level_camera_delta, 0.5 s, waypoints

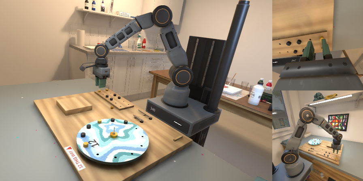R -161 312 913, 1 100 0, -65 1 76, 26. Base. Camera 393, 4 33 94, 99 -12 0

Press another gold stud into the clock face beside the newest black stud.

R494514511501500500500 B500500500
